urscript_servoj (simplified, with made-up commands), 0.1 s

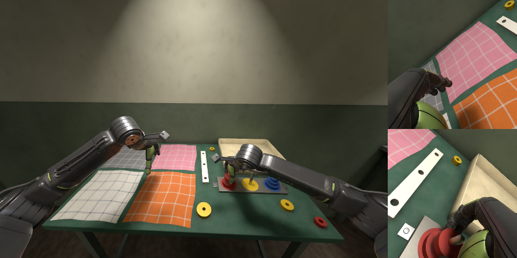R joints 77 39 -75 103 -131 80 -118, 555 -141 859, 0 1 -100, 100 0 0, 36, tips 15 21 124, 24 72 125, 6 72 125, -10 43 56, -22 41 51. L joints 73 41 -51 107 53 -98 49, 535 190 952, 0 0 -100, -100 0 0, 96, tips 15 12 123, 21 -106 124, 4 -106 125, -13 -107 122, -28 -104 102. Torso joints 310. Base. Camera 115 4 1310, 90 3 -44, 4 -100 0
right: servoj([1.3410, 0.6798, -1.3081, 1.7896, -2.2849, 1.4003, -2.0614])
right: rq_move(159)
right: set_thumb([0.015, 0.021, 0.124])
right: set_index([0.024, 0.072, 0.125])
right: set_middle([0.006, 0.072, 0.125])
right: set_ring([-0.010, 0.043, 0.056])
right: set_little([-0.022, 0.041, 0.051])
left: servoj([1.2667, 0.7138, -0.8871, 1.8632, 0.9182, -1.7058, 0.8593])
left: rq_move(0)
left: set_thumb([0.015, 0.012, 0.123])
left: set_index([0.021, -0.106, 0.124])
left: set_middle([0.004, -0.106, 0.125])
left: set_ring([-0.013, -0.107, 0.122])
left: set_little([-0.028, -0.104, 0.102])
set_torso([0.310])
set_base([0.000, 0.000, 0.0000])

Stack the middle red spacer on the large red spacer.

right: servoj([1.3300, 0.6804, -1.3138, 1.7890, -2.2967, 1.3895, -2.0566])
right: rq_move(199)
right: set_thumb([0.017, 0.041, 0.120])
right: set_index([0.022, 0.063, 0.123])
right: set_middle([0.006, 0.062, 0.122])
right: set_ring([-0.011, 0.042, 0.056])
right: set_little([-0.021, 0.041, 0.051])
set_base([0.000, 0.000, 0.0002])
